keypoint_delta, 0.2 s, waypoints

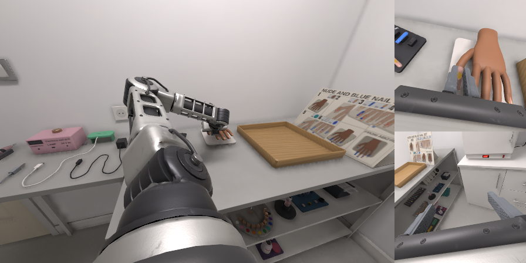R 394 153 -315, 64 42 64, 71 0 -71, 110. L 68 316 635, -11 64 76, 99 0 15, 13. Base. Head 78 27. Camera 395, 0 45 89, 100 0 0

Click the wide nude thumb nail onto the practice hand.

R500500500 L500500499491500500509500502 B500500500
